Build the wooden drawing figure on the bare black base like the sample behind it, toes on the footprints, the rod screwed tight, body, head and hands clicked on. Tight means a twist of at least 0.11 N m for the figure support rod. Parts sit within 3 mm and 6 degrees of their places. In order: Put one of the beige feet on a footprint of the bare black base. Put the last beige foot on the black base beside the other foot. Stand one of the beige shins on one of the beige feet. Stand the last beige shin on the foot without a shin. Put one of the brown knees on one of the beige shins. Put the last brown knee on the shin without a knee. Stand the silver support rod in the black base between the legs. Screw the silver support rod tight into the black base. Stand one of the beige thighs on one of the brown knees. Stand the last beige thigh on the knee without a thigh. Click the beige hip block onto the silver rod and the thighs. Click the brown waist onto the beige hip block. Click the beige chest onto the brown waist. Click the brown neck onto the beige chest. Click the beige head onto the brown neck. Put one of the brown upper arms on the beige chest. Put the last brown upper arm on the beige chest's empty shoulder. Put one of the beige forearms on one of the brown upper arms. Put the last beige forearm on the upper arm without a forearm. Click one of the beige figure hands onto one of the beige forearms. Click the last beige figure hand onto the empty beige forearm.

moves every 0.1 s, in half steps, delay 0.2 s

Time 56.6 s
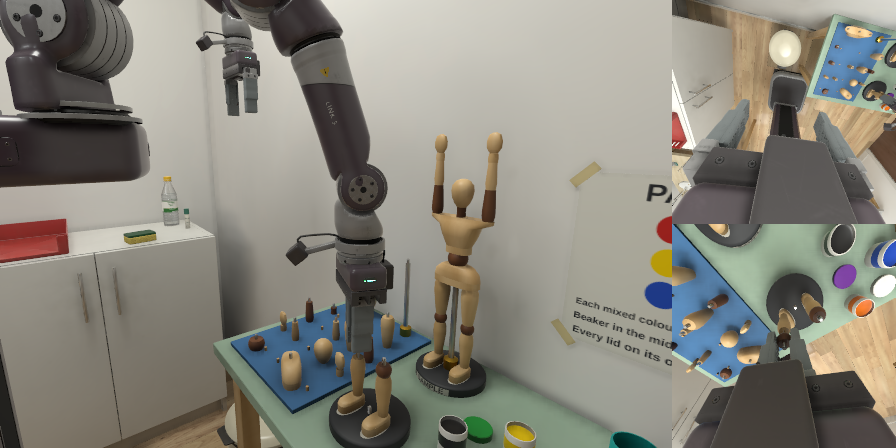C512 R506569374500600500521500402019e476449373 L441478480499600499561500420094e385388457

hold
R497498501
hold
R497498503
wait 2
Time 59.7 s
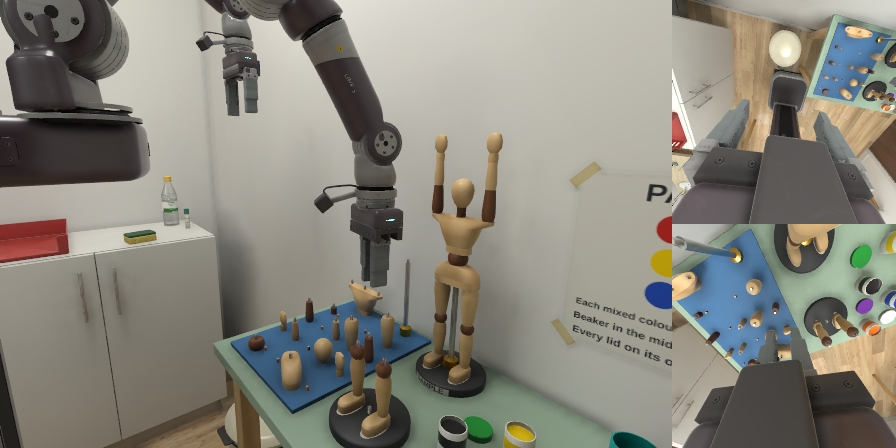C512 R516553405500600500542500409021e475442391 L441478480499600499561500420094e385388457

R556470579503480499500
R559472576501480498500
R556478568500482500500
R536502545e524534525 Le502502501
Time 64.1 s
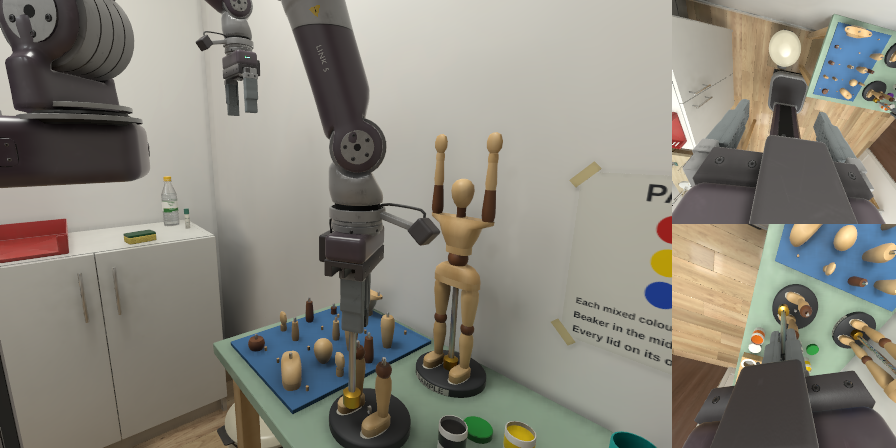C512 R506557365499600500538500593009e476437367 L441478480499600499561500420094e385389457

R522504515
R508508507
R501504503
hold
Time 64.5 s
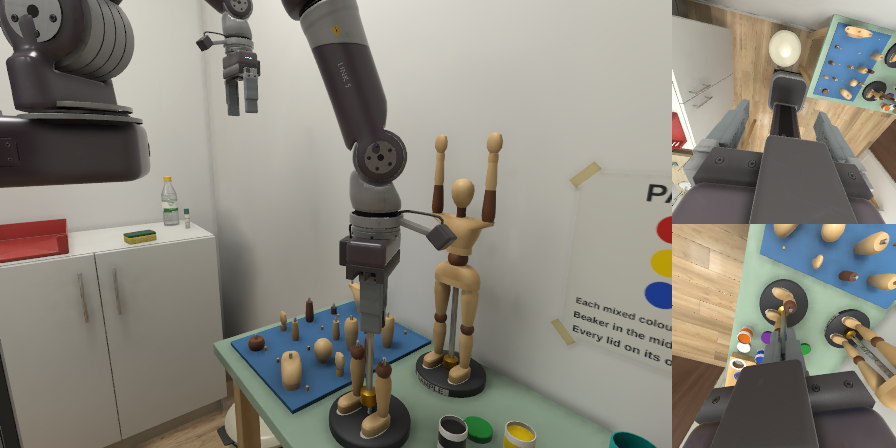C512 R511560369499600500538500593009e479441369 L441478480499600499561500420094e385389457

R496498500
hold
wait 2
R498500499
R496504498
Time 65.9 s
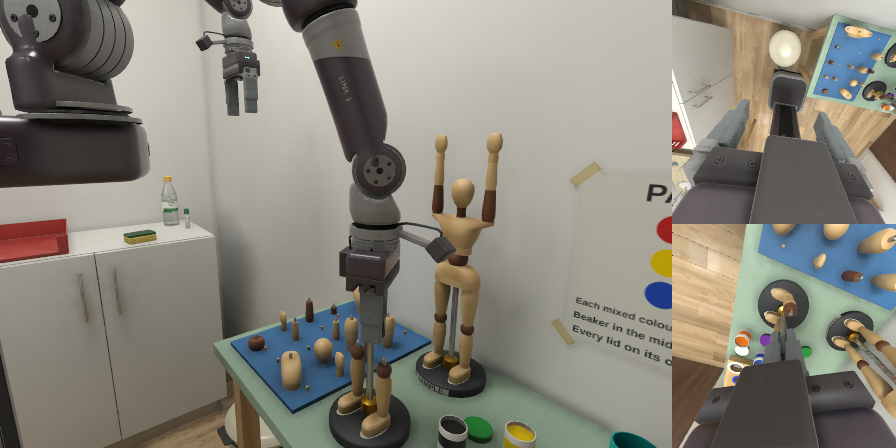C512 R510563368499600500538500593009e479443369 L441478480499600499561500420094e385389457

R498504499500544500500
R496500498500584500500
R496500498500604500500
R494500500498606499500e494504500
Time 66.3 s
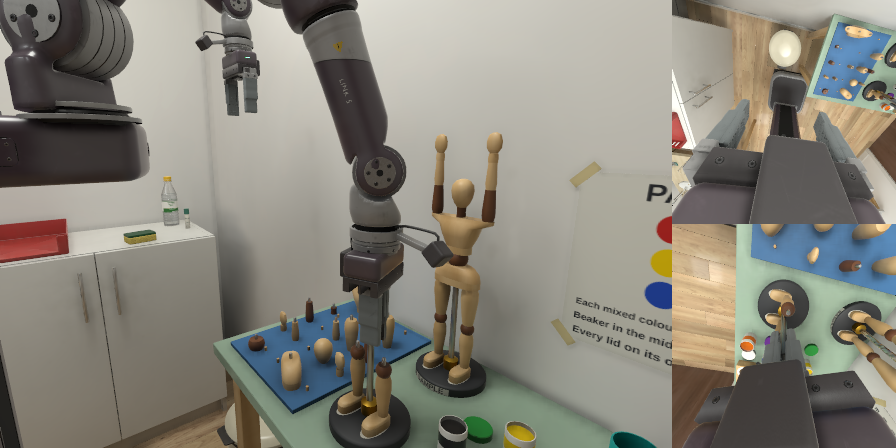C512 R510563368499600501564500576009e480444369 L441478480499600499561500420094e385389457

R494500500498606499500
R494500500499608502500
R496500500499608502500
R495500502499608502500
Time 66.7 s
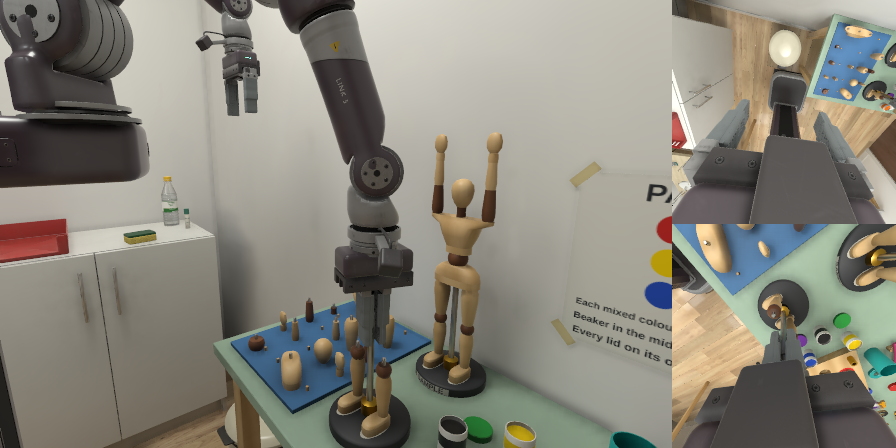C512 R510563368500600501600500508009e479444368 L441478480499600499561500420094e385389457

R495500502499608502500
R495500502499606502500
R497500503499606502500
R497500503499608502500
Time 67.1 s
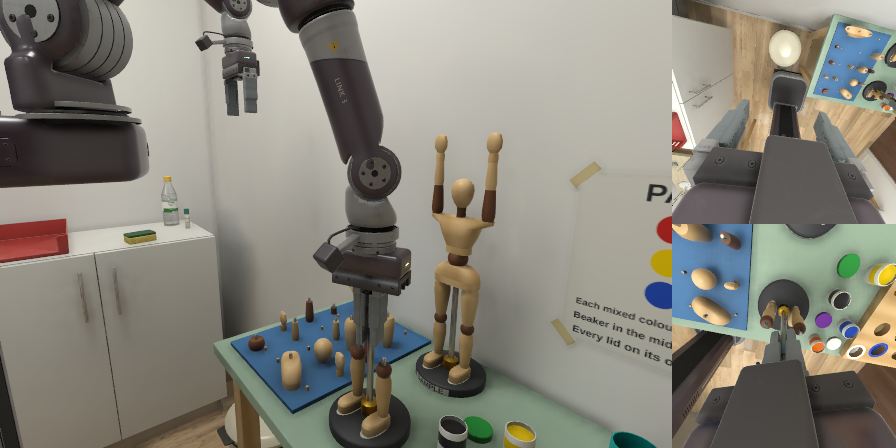C512 R509563368500600501576500435009e479444369 L441478480499600499561500420094e385389457

R497500503499608502500
R498500504499606502500
R498500504500608500500
R498500504500608500500
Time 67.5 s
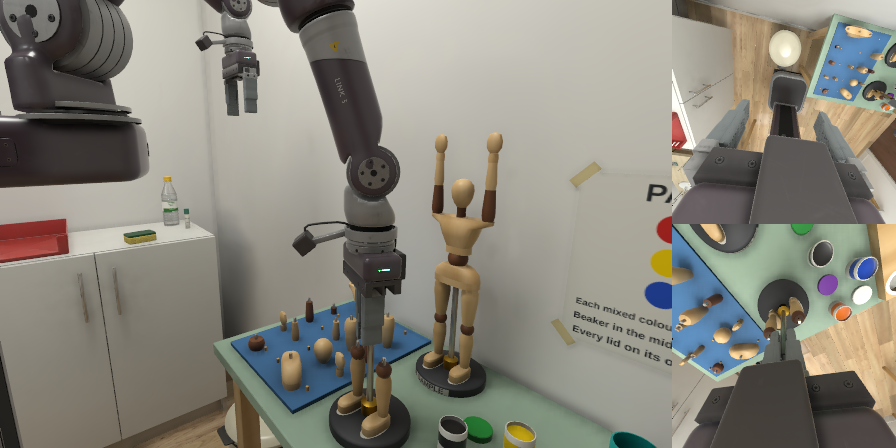C512 R509563369500600500497500400009e479443369 L441478480499600499561500420094e385389457

R498500504502606501500
R501500503500606500500
R501500503500608500500
R501500503500608500500
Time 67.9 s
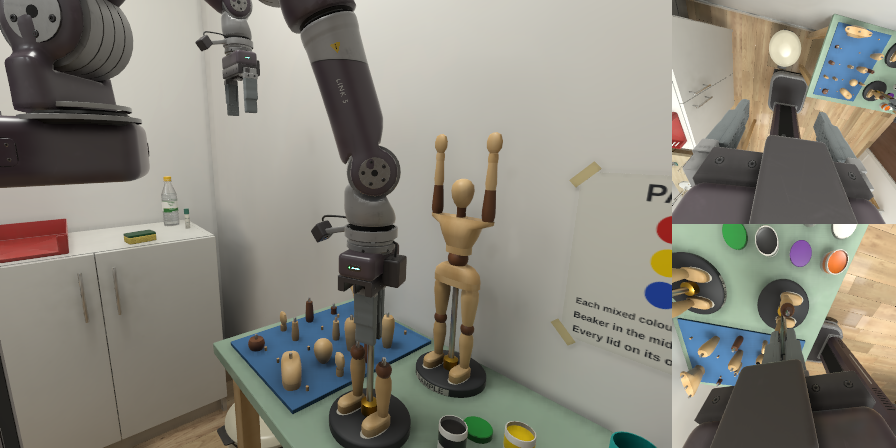C512 R509564369500600500434500425009e480443370 L441478480499600499561500420094e385389457

R502500501500608500500
R502500501500608500500e496506500
R500500500500608500500
R500500500500608500500
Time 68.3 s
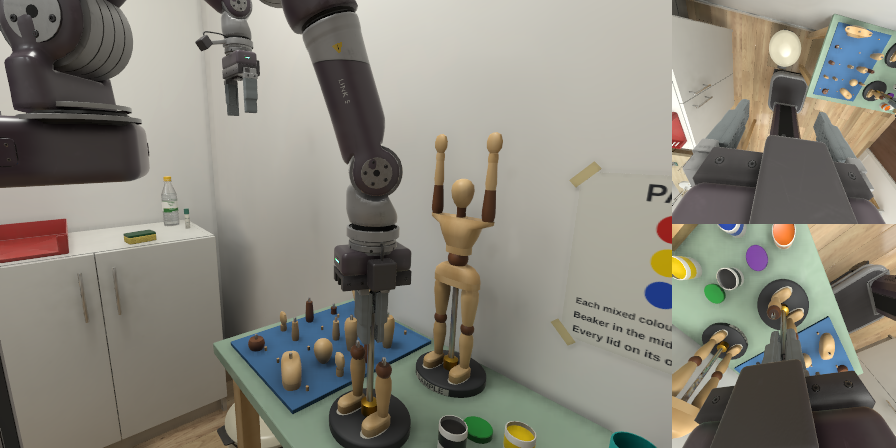C512 R510564369499600500400499495009e480444370 L441478480499600499561500420094e385389457

R501500498500606500500
R501500498500606500500
R499500497500608500500
R499500497500600500500
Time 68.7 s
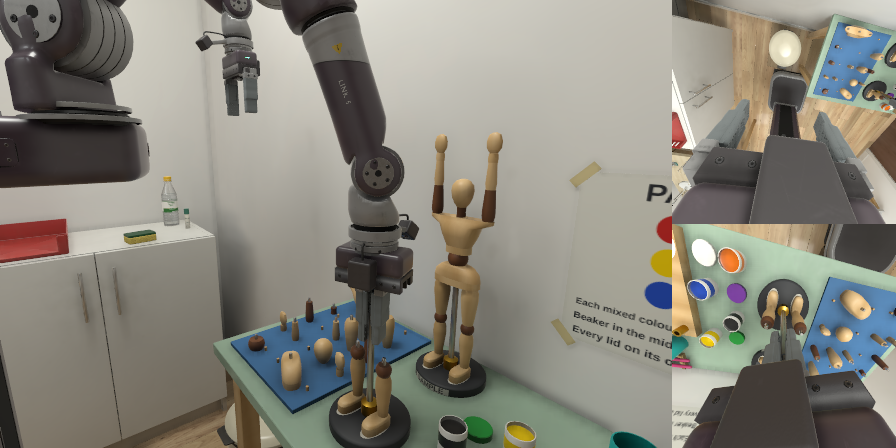C512 R510564369500600500426499567009e480444369 L441478480499600499561500420094e385389457

R498500499500564500500
R498500499500524500500
hold
hold
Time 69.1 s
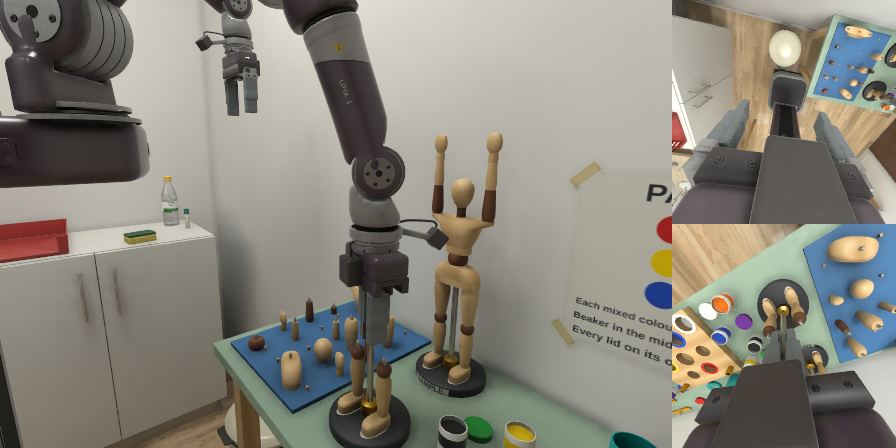C512 R511564369500600500466500594009e480444369 L441478480499600499561500420094e385389457

R497502501500498500512
hold
hold
R498496499500500500500
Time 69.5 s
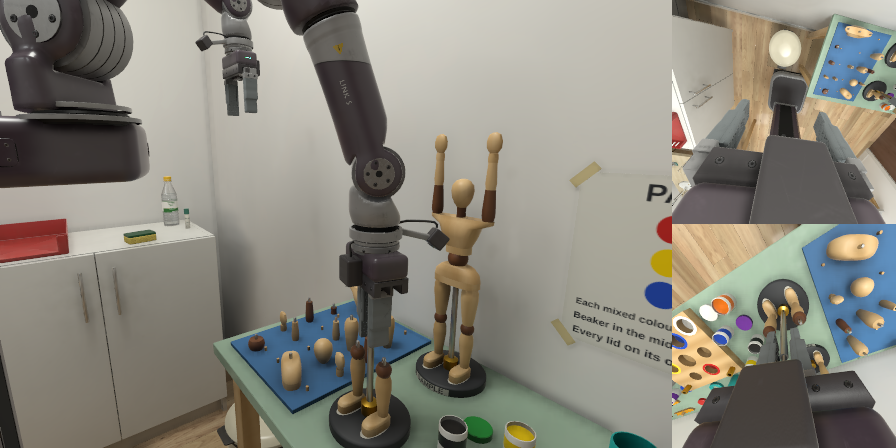C512 R511564369500600500466500594021e480444369 L441478480499600499561500420094e385389457

R496496498500494500500
R494496500500458500500
R494496500500420500500
R494496500500400500500
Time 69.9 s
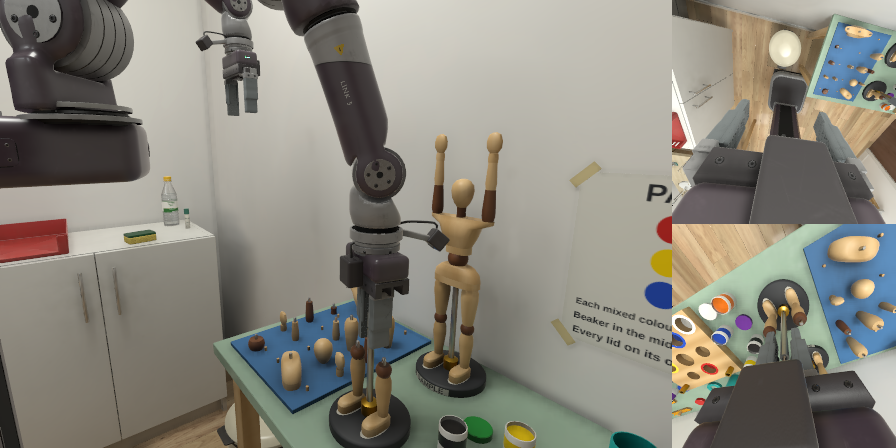C512 R510564369499600500454499589021e480444369 L441478480499600499561500420094e385389457

R494496500500396500500
R496498500500396500500
R497498501502398501500
R498498499502398501500
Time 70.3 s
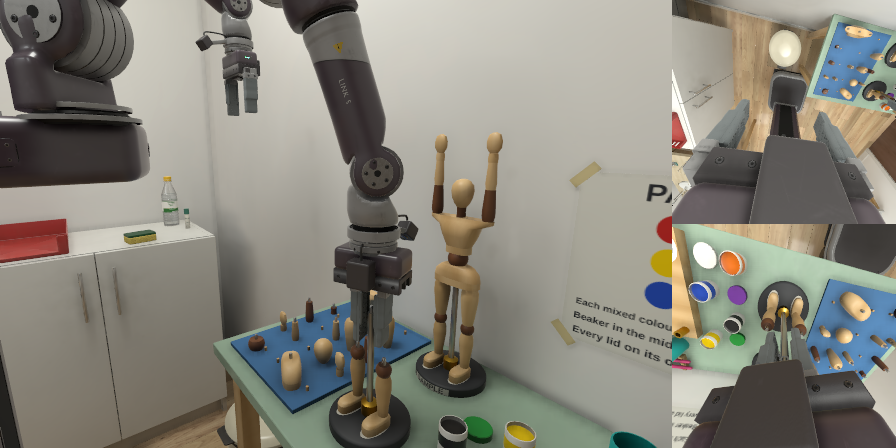C512 R510564369499600500406499534021e480444369 L441478480499600499561500420094e385389457

R498498499501396498500e492502499
R497498501501396498500
R496496500500398500500
R497496501500398500500
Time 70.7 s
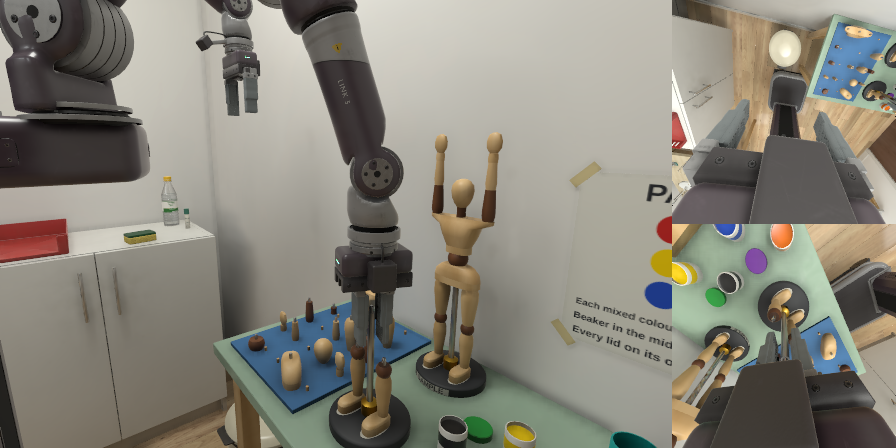C512 R510564369500600500408500460021e479444369 L441478480499600499561500420094e385389457

R498498499500396500500
R498498499500396500500
R498498499500398500500
R497498501500396500500
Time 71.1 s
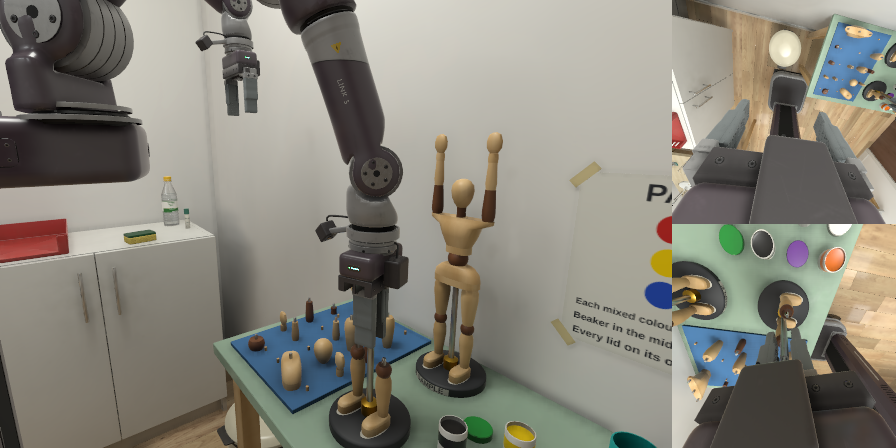C512 R510564368499600500461500408021e479444369 L441478480499600499561500420094e385389457

R497498501500396500500
R497498501502398501500
R497498501502398501500
R498498499501398498500
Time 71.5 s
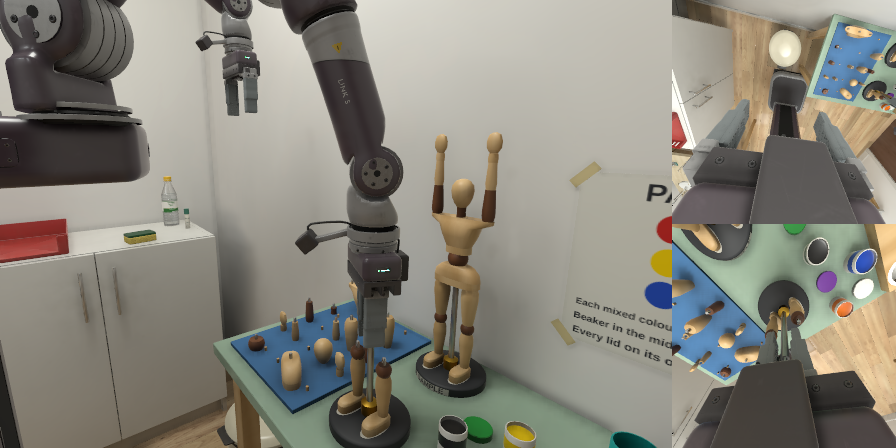C512 R510564369499600500536501407021e480444369 L441478480499600499561500420094e385389457

R496498498501396498500e493502501
R496498500500396500500
R497496501500396500500
R497498501500398500500
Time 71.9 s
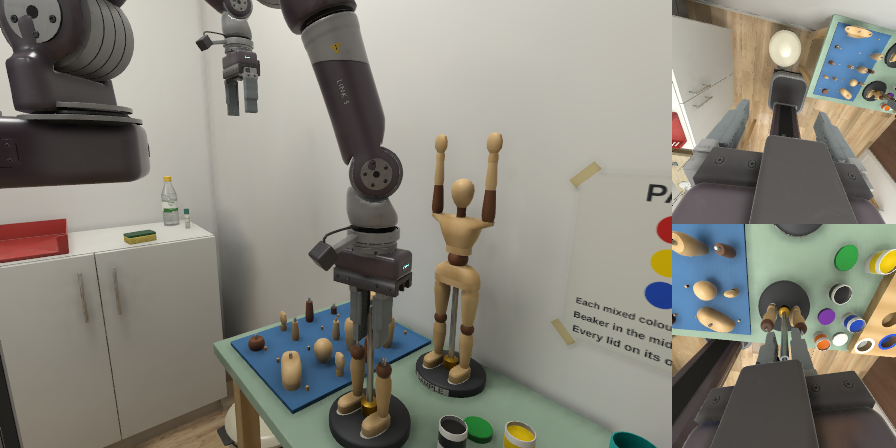C512 R510564368499600501590501457021e479444369 L441478480499600499561500420094e385389457

R498498499501398498500
R498498499501396498500
R497498501500396500500
R497498501500396500500
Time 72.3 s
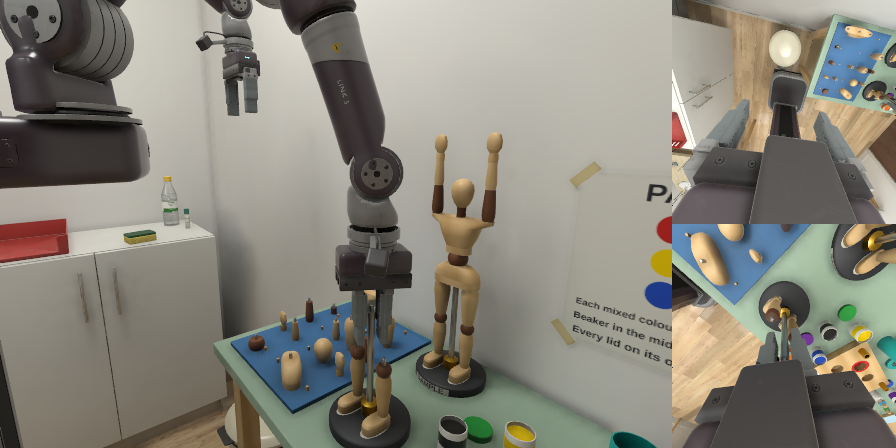C512 R510564368499600501595500531021e479444369 L441478480499600499561500420094e385389457

R498496499501404498479
R498496499501440498500
hold
hold
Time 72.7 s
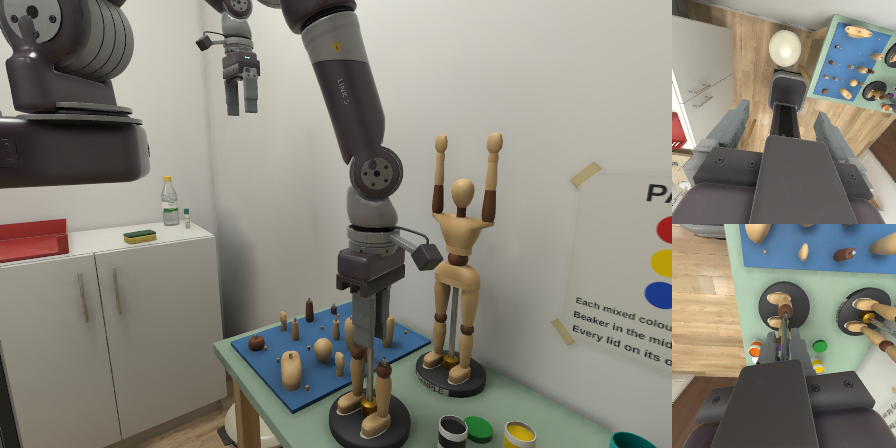C512 R510564369499600500558500582009e479444369 L441478480499600499561500420094e385389457

R497498501500508500500
R497498501500546500500
R497500501500586500500
R498500499500606500500
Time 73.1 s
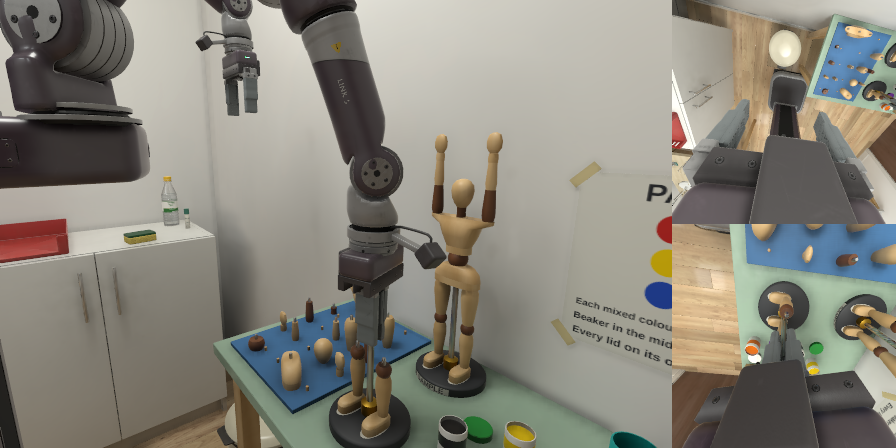C512 R510564369500600500567500574010e479444369 L441478480499600499561500420094e385389457

R497500501500610500500e496504500
R497500501499612502500
R498500499499612502500
R496500500500612500500
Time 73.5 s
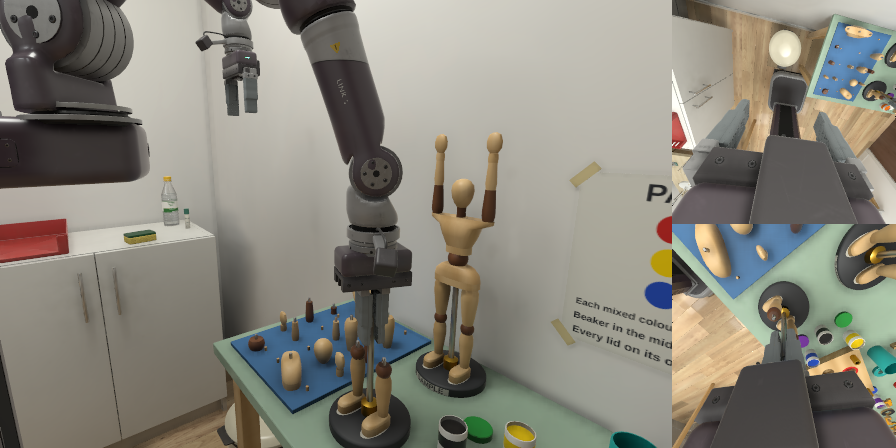C512 R510564369500600501600500493010e479444369 L441478480499600499561500420094e385389457

R496500500499610502500
R496500500499610502500
R496500500499612502500
R496500500499612502500
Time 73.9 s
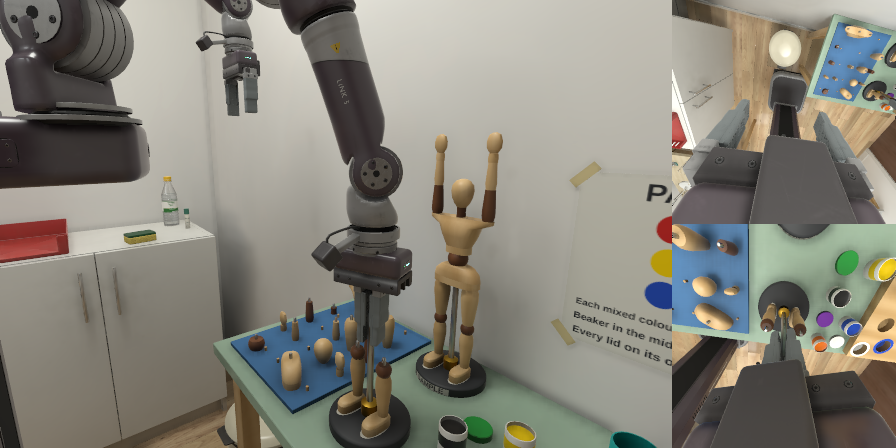C512 R510564369500600500571500429010e479444369 L441478480499600499561500420094e385389457

R496500500499610502500
R496500500499610502500
R496500500500612500500
R496500500500612500500
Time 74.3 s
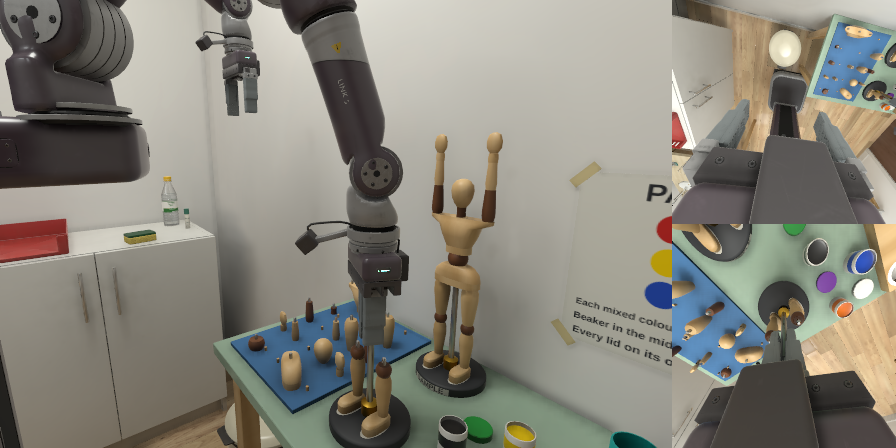C512 R510564369500600500497500400010e480444369 L441478480499600499561500420094e385389457

R497500501500610500500
R496500500500610500500
R496500500500612500500
R497500501500612500500
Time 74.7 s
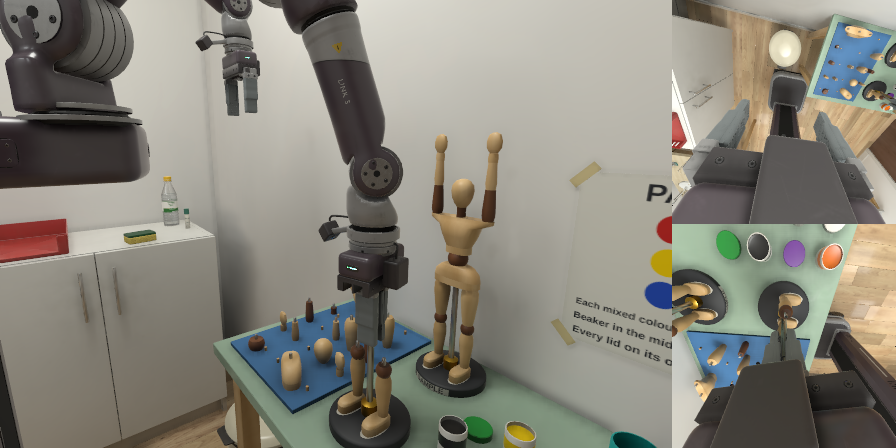C512 R510564369500600500425500434010e480444369 L441478480499600499561500420094e385389457

R497500501500610500500
R497500501500610500500
R497500501500612500500e496506500
R497500501500612500500
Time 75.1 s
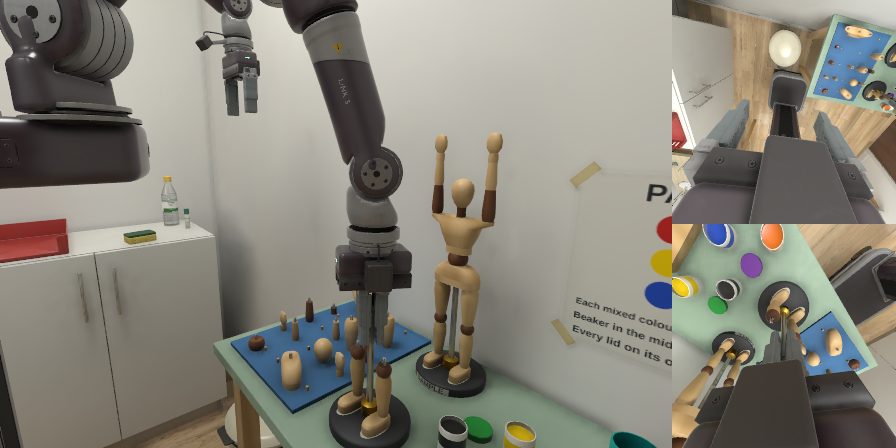C512 R510564369500600500400500510010e480444369 L441478480499600499561500420094e385389457

R497500501500612500500
R497500501500612500500
R497500501500604500500
R497500501500566500500
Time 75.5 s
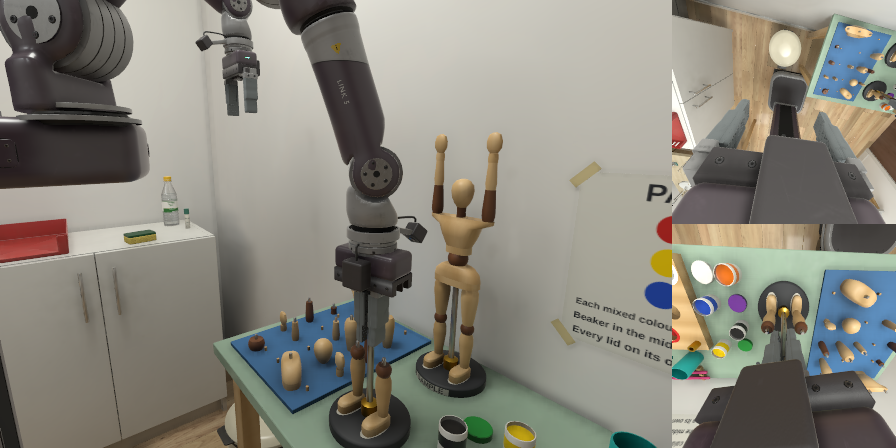C512 R510564369500600500440500580010e479444369 L441478480499600499561500420094e385389457

hold
R497500501500504500500
hold
hold
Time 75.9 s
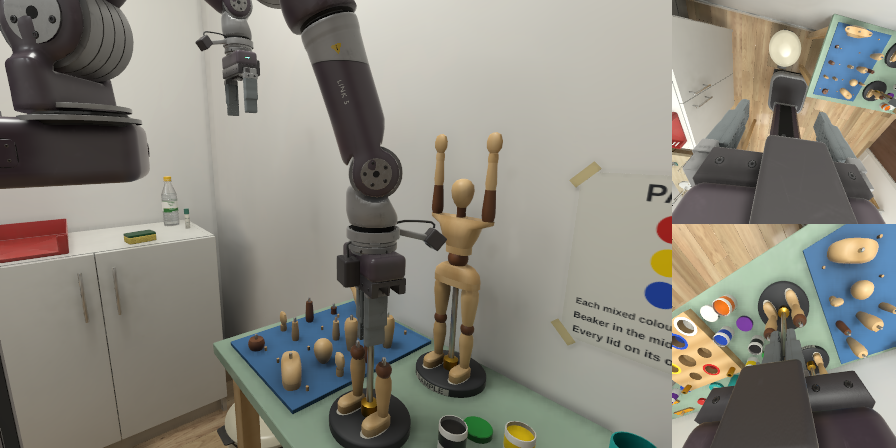C512 R510564369500600500466500594010e480444369 L441478480499600499561500420094e385389457

R497500501500498500511
hold
hold
R498496499500500500500
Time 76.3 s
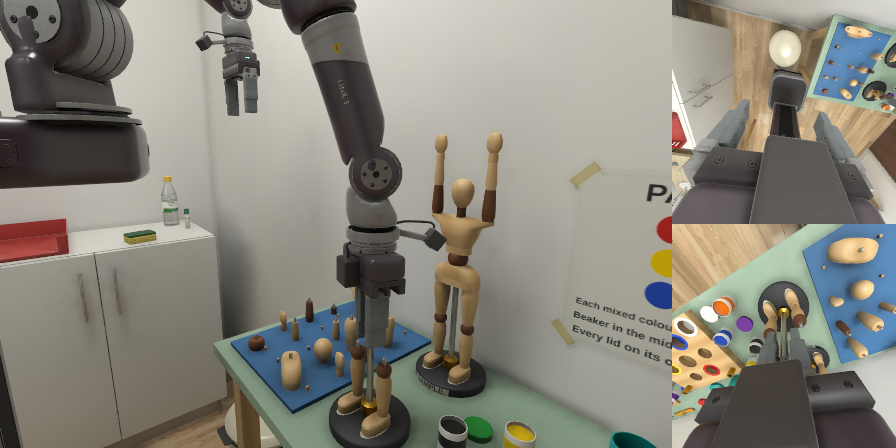C512 R510564369500600500465500594021e480444369 L441478480499600499561500420094e385389457

R498496499500494500500
R498496499500458500500
R497498501500418500500
R497498501502400501500
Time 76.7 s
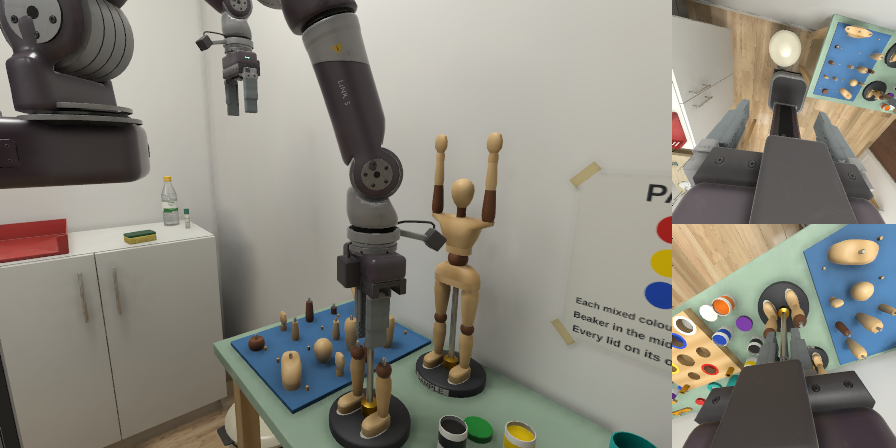C512 R510564369500600500454500589021e480444369 L441478480499600499561500420094e385389457

R497498501502398501500
R498498499501398498500
R498498499501396498500
R496498500500396500500
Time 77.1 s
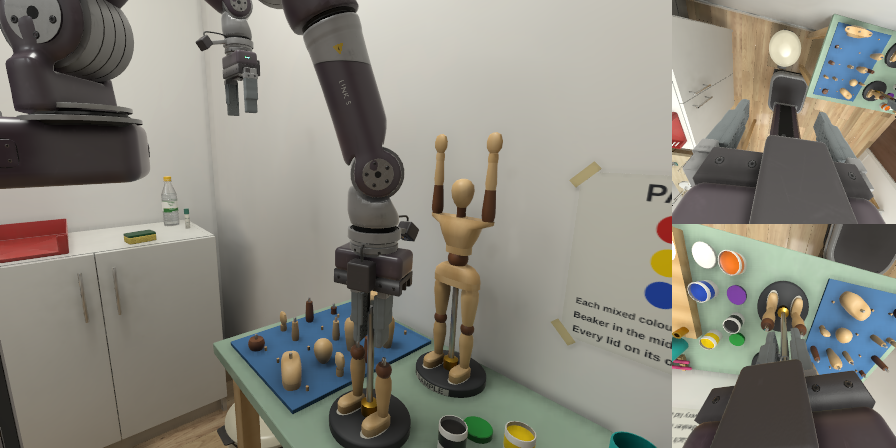C512 R510564369500600500403500525021e480444369 L441478480499600499561500420094e385389457

R496498500500396500500
R497498501500396500500
R500496500500398500500e494504500
R498496499500398500500
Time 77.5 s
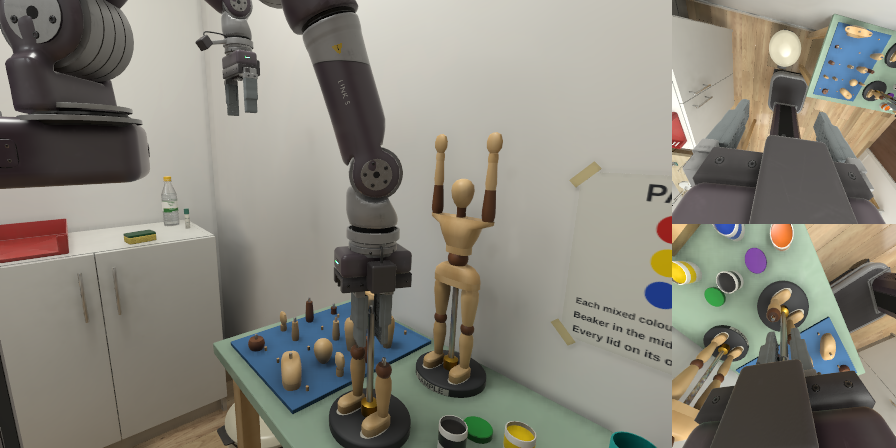C512 R510564369499600500409500459021e480444369 L441478480499600499561500420094e385389457

R497498501500398500500
R497498501502396501500
R497498501502396501500
R498498499501398498500
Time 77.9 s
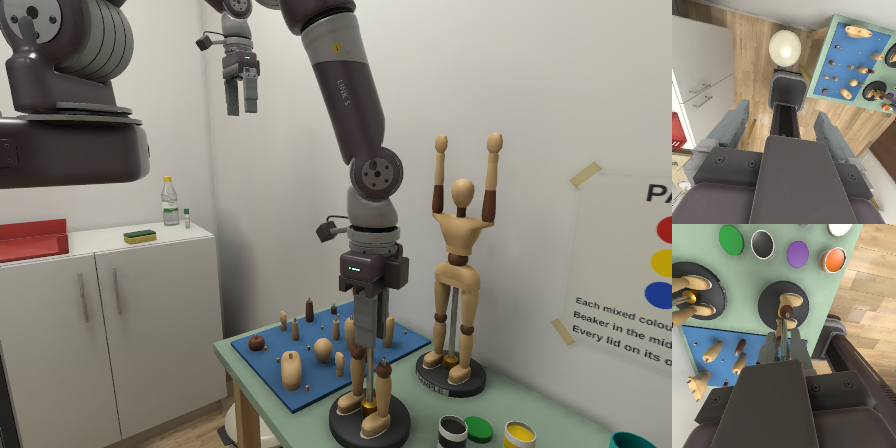C512 R510564369499600500462500408021e479444369 L441478480499600499561500420094e385389457

R498498499501398498500
R497498501500396500500
R497498501500396500500
R498496499500398500500
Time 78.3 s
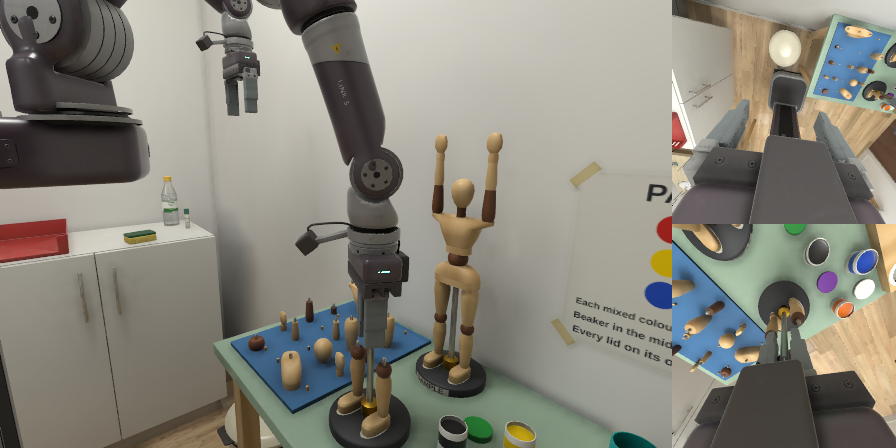C512 R510564369499600501536501407021e480444369 L441478480499600499561500420094e385389457

R498496499501398498500
R497498501501396498500
R496498500500396500500
R497498501500398500500
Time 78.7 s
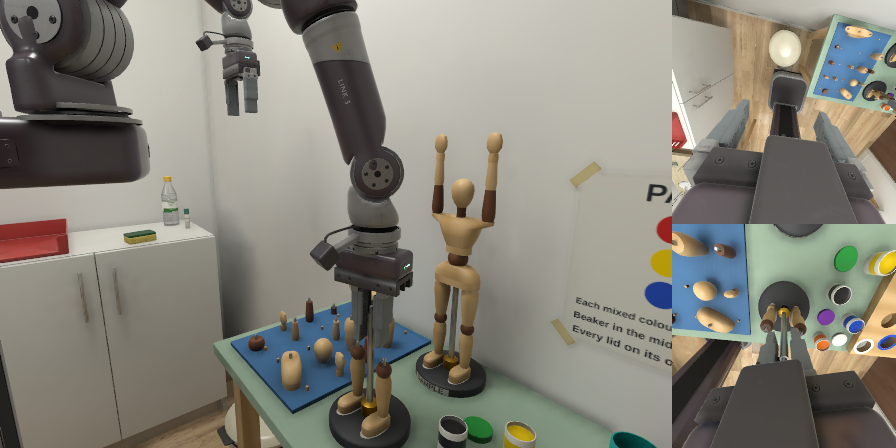C512 R510564369500600501590501457021e480444369 L441478480499600499561500420094e385389457

R497498501500398500500
R497498501501396498500e493504501
R496498498501396498500
R498498499501398498500
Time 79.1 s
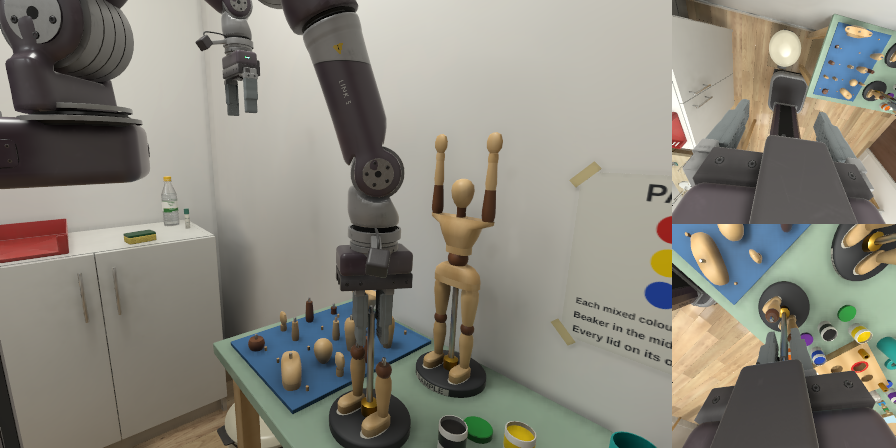C512 R510564369499600500595501532021e479444369 L441478480499600499561500420094e385389457

R497498501500404500480
R497498501500438500500
hold
hold
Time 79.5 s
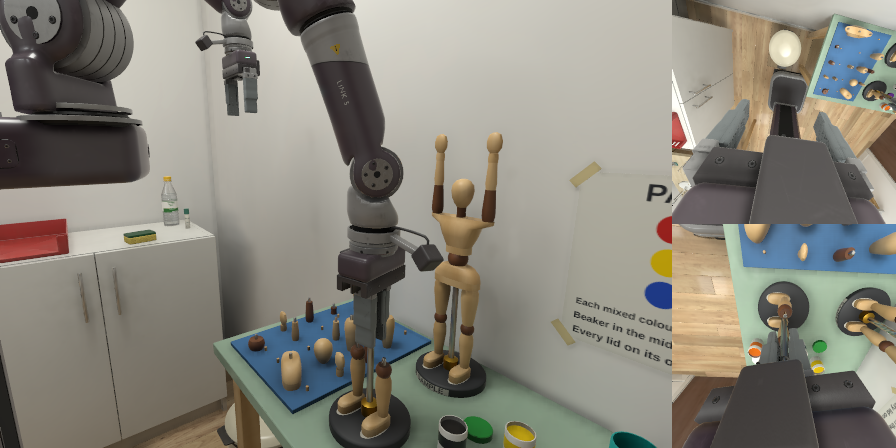C512 R510564369499600501557500582009e479444369 L441478480499600499561500420094e385389457

R497498501500508500500
R498498499500546500500
R498498499500586500500
R497500501498608499500
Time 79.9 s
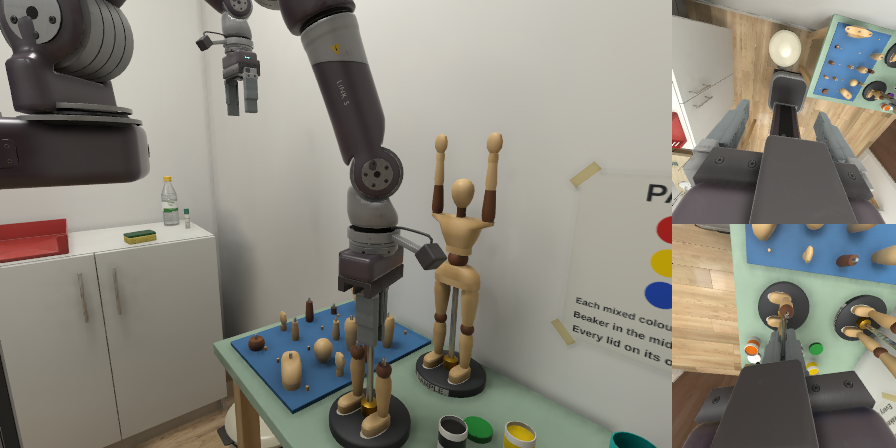C512 R510564369499600501567500574010e479444369 L441478480499600499561500420094e385389457

R497500501498612499500
R498500499500610500500
R497500501499610502500
R497500501499612502500
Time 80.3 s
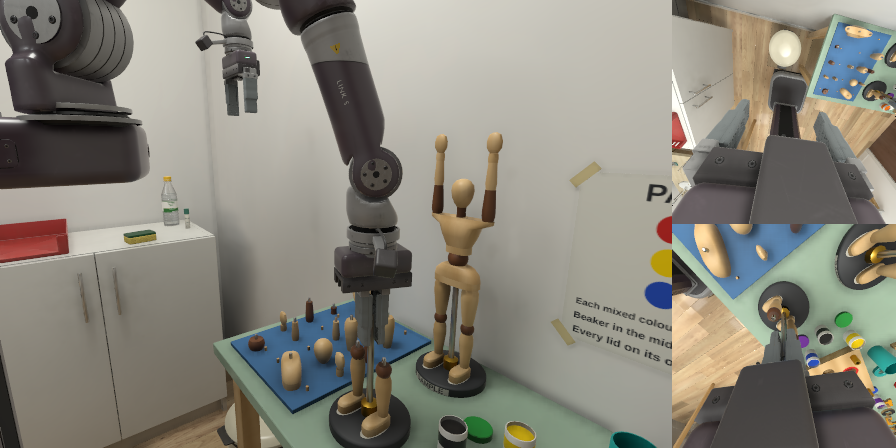C512 R510564369500600501600500494010e479444369 L441478480499600499561500420094e385389457

R497500501500612500500
R497500501499610502500
R497500501499610502500
R497500501500612500500
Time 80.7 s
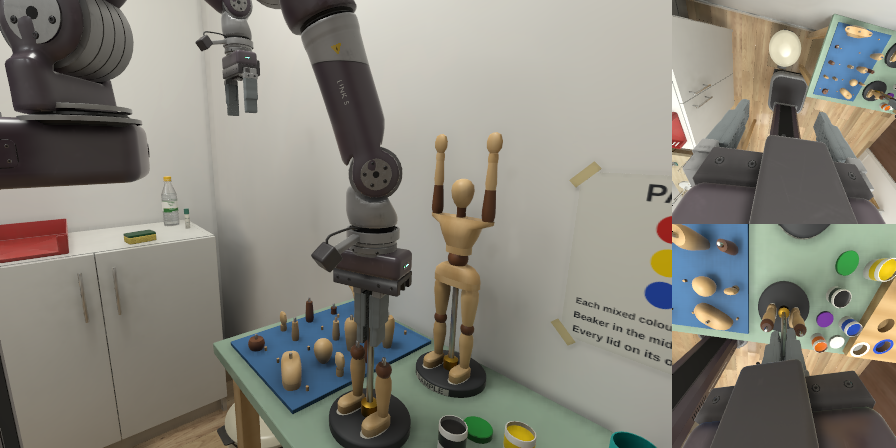C512 R510564369500600500564500423010e480444369 L441478480499600499561500420094e385389457

R497500501500612500500
R497500501500612500500
R497500501500610500500e496504500
R497500501500610500500
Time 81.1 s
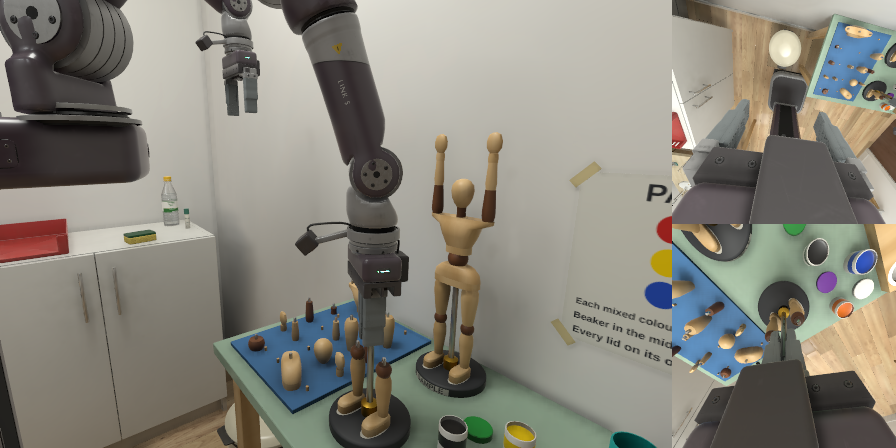C512 R510564369500600500497500400010e480444369 L441478480499600499561500420094e385389457

R497500501500610500500
R497500501502610501500
R497500501502612501500
R497500501500612500500
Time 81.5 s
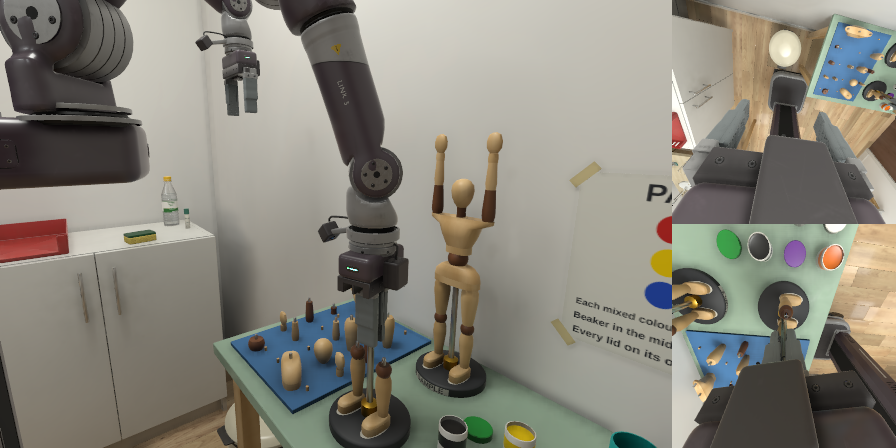C512 R510564369500600500419500441010e479444369 L441478480499600499561500420094e385389457

R497500501500612500500
R497500501500610500500
R497500501500610500500
R497500501500612500500
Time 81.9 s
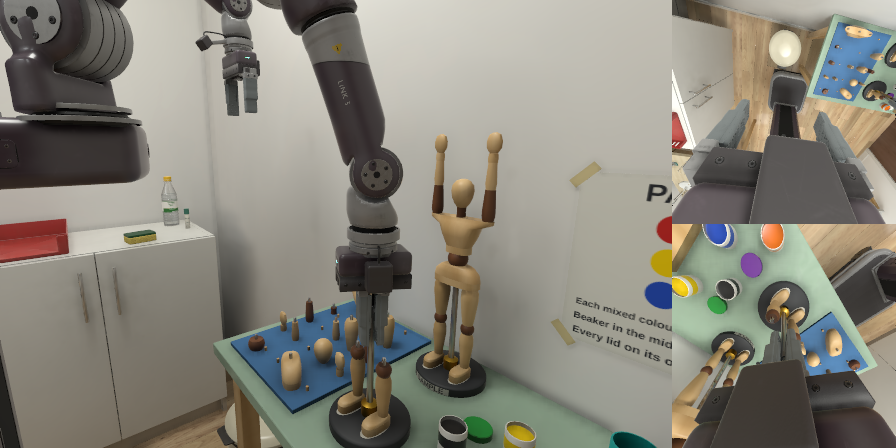C512 R510564369500600500400500509010e480444369 L441478480499600499561500420094e385389457

R497500501500612500500
R497500501500610500500
R497500501500604500500
R497500501500566500500
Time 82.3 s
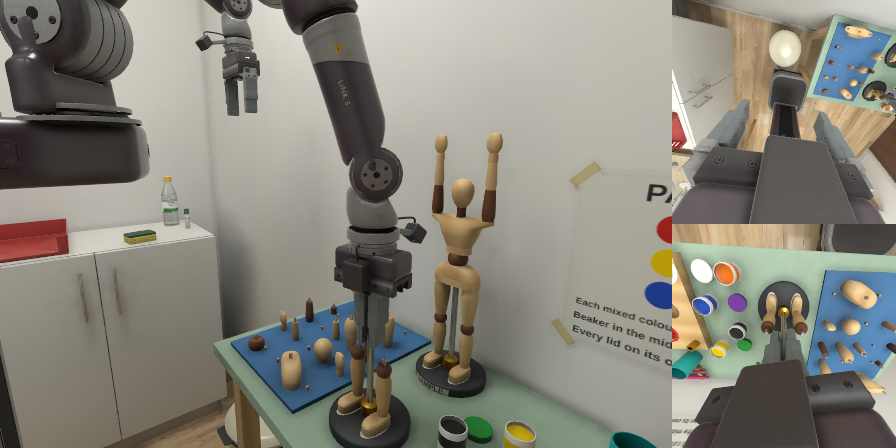C512 R510564369500600500439500579010e480444369 L441478480499600499561500420094e385389457

R497500501500524500500
hold
hold
R497500501500500500511
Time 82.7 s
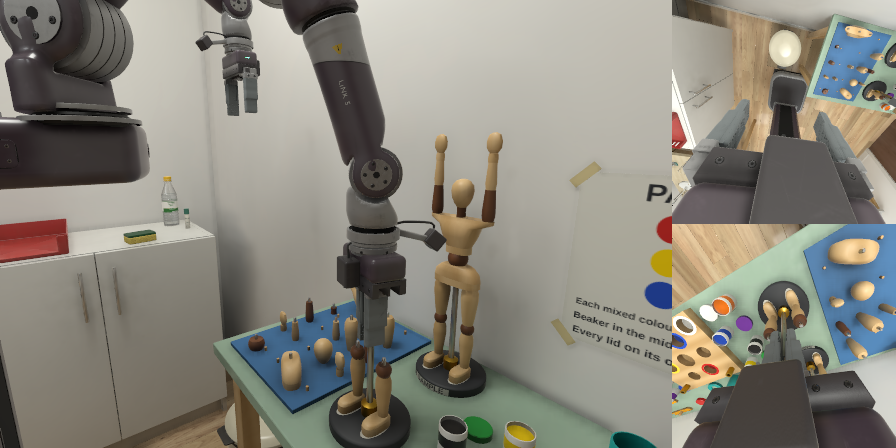C512 R510564369500600500464500593010e480444369 L441478480499600499561500420094e385389457

hold
hold
R498496499
R498496499500492500500
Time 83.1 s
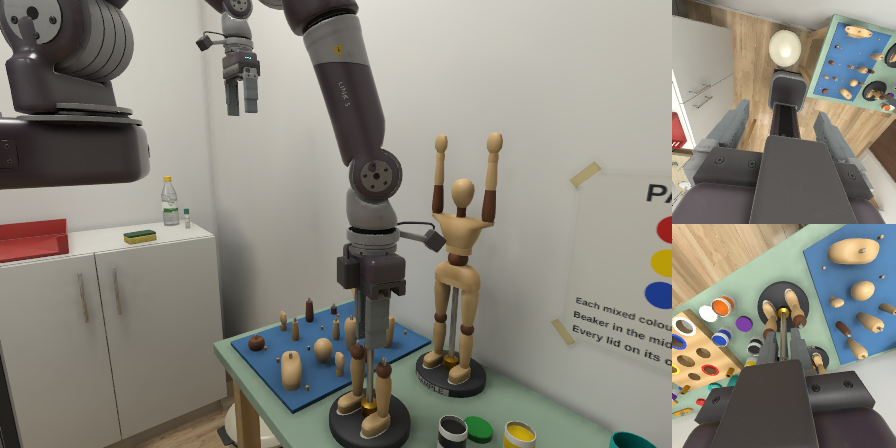C512 R510564369500600500464500593021e480444369 L441478480499600499561500420094e385389457

R498496499500458500500
R497498501500420500500
R497498501502400501500e494504500
R497498501502396501500
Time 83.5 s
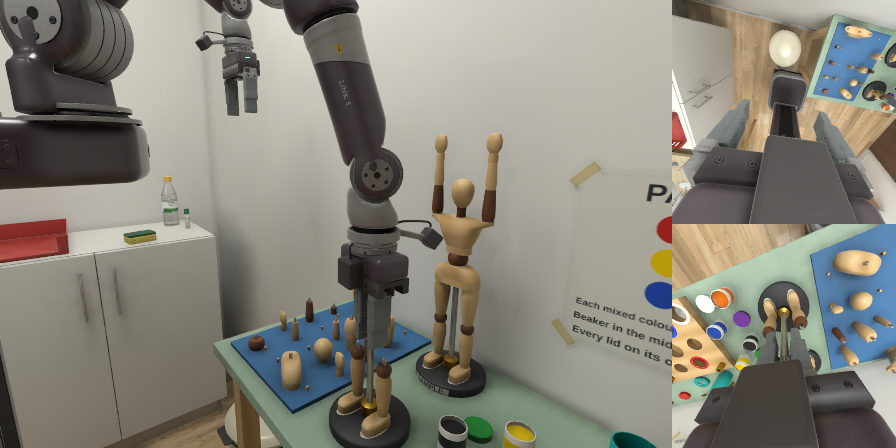C512 R510564369500600500438500579021e480444369 L441478480499600499561500420094e385389457

R496498498501398498500
R496498498501398498500
R497496501500398500500
R499496502500398500500
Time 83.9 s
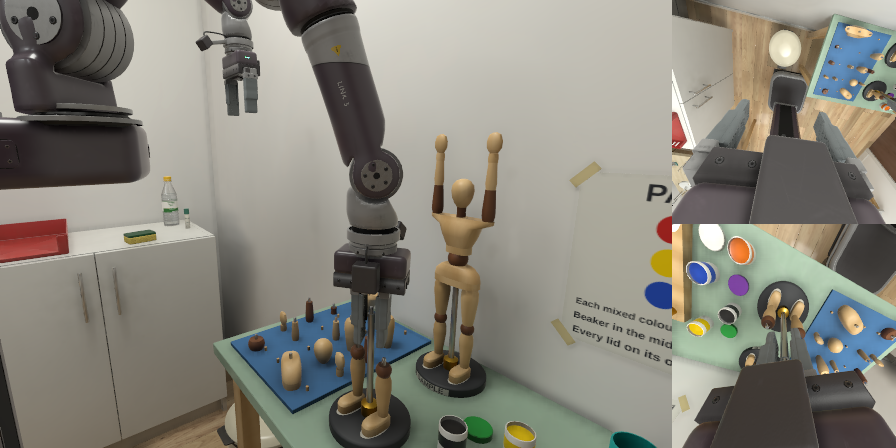C512 R510564368500600500401500515021e479444369 L441478480499600499561500420094e385389457

R499498502500396500500
R498498499500396500500
R496498498500396500500
R496498500502398501500
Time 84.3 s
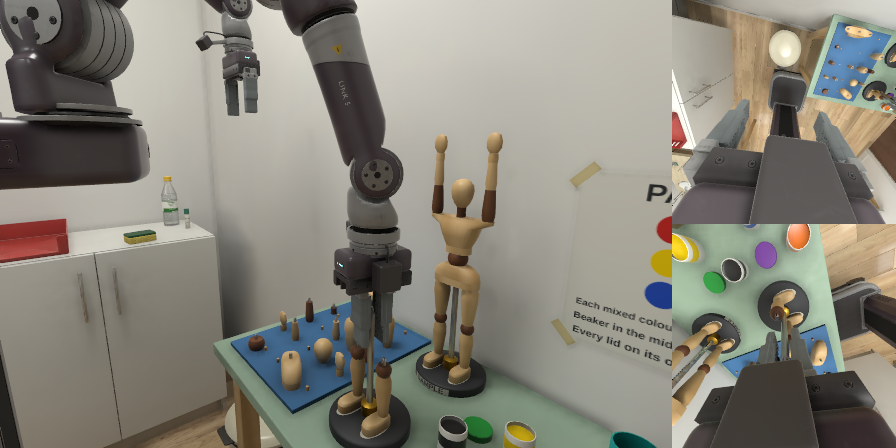C512 R510564369499600500418499442021e480444369 L441478480499600499561500420094e385389457

R497498501502398501500
R497498501501398498500
R497498501501396498500
R497498501500396500500
